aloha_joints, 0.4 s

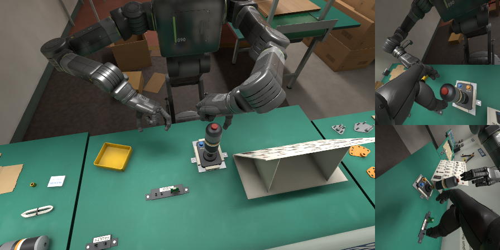R joints 73 66 -70 116 93 -53 -49, 454 -205 201, 41 -1 -91, 7 100 2, 79, tips 15 0 125, 24 94 125, 6 94 125, -10 40 66, -21 39 59. L joints 92 2 -67 38 110 -110 -93, 513 2 275, -1 0 -100, 74 67 0, 66, tips 15 -8 125, 23 -88 126, 6 -89 125, -10 -40 65, -21 -39 59. Torso joints 316. Base. Camera 854 -130 734, -59 7 -81, 16 99 -2
[1.600, 0.028, -1.178, 0.659, 1.927, -1.913, -1.617, 0.69, 0.015, -0.008, 0.125, 0.023, -0.088, 0.126, 0.006, -0.089, 0.125, -0.010, -0.040, 0.065, -0.021, -0.039, 0.059, 1.270, 1.151, -1.214, 2.016, 1.625, -0.919, -0.849, 0.83, 0.015, 0.000, 0.125, 0.024, 0.094, 0.125, 0.006, 0.094, 0.125, -0.010, 0.040, 0.066, -0.021, 0.039, 0.059, 0.316, 0.000, 0.000, 0.000]

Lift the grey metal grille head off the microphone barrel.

[1.519, 0.026, -1.208, 0.663, 1.886, -1.852, -1.685, 0.62, 0.015, -0.010, 0.124, 0.023, -0.085, 0.126, 0.006, -0.085, 0.125, -0.010, -0.040, 0.066, -0.021, -0.039, 0.060, 1.235, 1.236, -1.196, 2.075, 1.681, -0.895, -1.000, 0.83, 0.015, 0.000, 0.125, 0.024, 0.094, 0.125, 0.006, 0.094, 0.125, -0.010, 0.040, 0.066, -0.021, 0.039, 0.059, 0.316, 0.000, 0.000, 0.000]
